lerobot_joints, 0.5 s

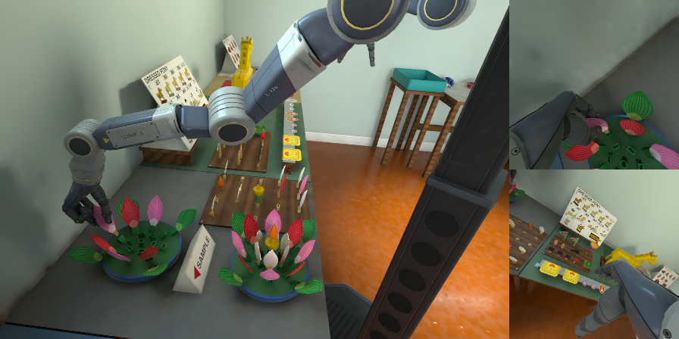R joints 0 105 98 110 -74 -103 -133, 362 -400 401, 0 0 -100, 91 42 0, 96, tips 15 -12 123, 21 106 124, 4 106 125, -13 107 122, -28 104 102. L joints 26 48 36 32 -25 -61 -9, 505 517 90, -31 -22 -92, -73 -57 38, 1, tips 15 -37 124, 24 -52 126, 7 -54 125, -10 -41 62, -21 -39 56. Torso joints 707. Base. Camera -132 666 604, 57 -63 -53, -72 -69 5
{"right_j1.pos": -0.1, "right_j2.pos": 104.9, "right_j3.pos": 98.5, "right_j4.pos": 110.3, "right_j5.pos": -74.1, "right_j6.pos": -102.8, "right_j7.pos": -132.9, "right_grip.pos": 100, "right_thumb_x.pos": 15.0, "right_thumb_y.pos": -12.1, "right_thumb_z.pos": 123.1, "right_index_x.pos": 21.1, "right_index_y.pos": 105.7, "right_index_z.pos": 124.2, "right_middle_x.pos": 4.0, "right_middle_y.pos": 106.3, "right_middle_z.pos": 125.3, "right_ring_x.pos": -12.5, "right_ring_y.pos": 106.7, "right_ring_z.pos": 121.6, "right_little_x.pos": -28.1, "right_little_y.pos": 104.4, "right_little_z.pos": 102.2, "left_j1.pos": 26.4, "left_j2.pos": 47.6, "left_j3.pos": 35.9, "left_j4.pos": 32.2, "left_j5.pos": -25.4, "left_j6.pos": -60.6, "left_j7.pos": -8.6, "left_grip.pos": 1, "left_thumb_x.pos": 14.8, "left_thumb_y.pos": -37.3, "left_thumb_z.pos": 124.5, "left_index_x.pos": 23.7, "left_index_y.pos": -52.4, "left_index_z.pos": 126.1, "left_middle_x.pos": 6.9, "left_middle_y.pos": -54.3, "left_middle_z.pos": 125.5, "left_ring_x.pos": -9.6, "left_ring_y.pos": -41.0, "left_ring_z.pos": 62.0, "left_little_x.pos": -21.3, "left_little_y.pos": -39.3, "left_little_z.pos": 56.3, "t1.pos": 706.9, "forward.pos": 0.0, "left.pos": 0.0, "turn_left.pos": 0.0}

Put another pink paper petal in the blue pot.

{"right_j1.pos": -0.1, "right_j2.pos": 104.9, "right_j3.pos": 98.5, "right_j4.pos": 110.3, "right_j5.pos": -74.1, "right_j6.pos": -102.8, "right_j7.pos": -132.9, "right_grip.pos": 100, "right_thumb_x.pos": 14.9, "right_thumb_y.pos": -12.0, "right_thumb_z.pos": 123.1, "right_index_x.pos": 21.1, "right_index_y.pos": 105.6, "right_index_z.pos": 124.3, "right_middle_x.pos": 3.9, "right_middle_y.pos": 106.3, "right_middle_z.pos": 125.3, "right_ring_x.pos": -12.6, "right_ring_y.pos": 106.7, "right_ring_z.pos": 121.6, "right_little_x.pos": -28.2, "right_little_y.pos": 104.3, "right_little_z.pos": 102.2, "left_j1.pos": 25.9, "left_j2.pos": 45.8, "left_j3.pos": 36.0, "left_j4.pos": 32.9, "left_j5.pos": -25.2, "left_j6.pos": -59.5, "left_j7.pos": -8.2, "left_grip.pos": 0, "left_thumb_x.pos": 15.8, "left_thumb_y.pos": -40.6, "left_thumb_z.pos": 123.9, "left_index_x.pos": 23.8, "left_index_y.pos": -50.8, "left_index_z.pos": 125.6, "left_middle_x.pos": 6.7, "left_middle_y.pos": -53.1, "left_middle_z.pos": 124.9, "left_ring_x.pos": -9.7, "left_ring_y.pos": -41.2, "left_ring_z.pos": 62.2, "left_little_x.pos": -20.9, "left_little_y.pos": -39.2, "left_little_z.pos": 56.7, "t1.pos": 706.8, "forward.pos": 0.0, "left.pos": -0.1, "turn_left.pos": 0.0}
